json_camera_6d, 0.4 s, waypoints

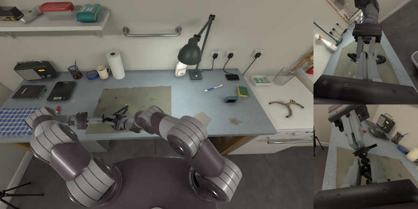R -313 96 835, -90 -13 42, 16 -99 3, 26. L -351 98 795, 95 2 32, -9 98 19, 5. Camera 844, 0 -58 -81
{"right": {"position": [-0.313, 0.096, 0.835], "rotation": [-0.408, -0.100, -0.908, 0.163, -0.986, 0.035], "gripper": 0.026}, "left": {"position": [-0.351, 0.098, 0.795], "rotation": [0.304, 0.211, -0.929, -0.087, 0.977, 0.193], "gripper": 0.005}}

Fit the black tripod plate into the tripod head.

{"right": {"position": [-0.313, 0.096, 0.834], "rotation": [-0.410, -0.105, -0.906, 0.165, -0.986, 0.040], "gripper": 0.000}, "left": {"position": [-0.350, 0.098, 0.796], "rotation": [0.304, 0.211, -0.929, -0.087, 0.977, 0.193], "gripper": 0.020}}
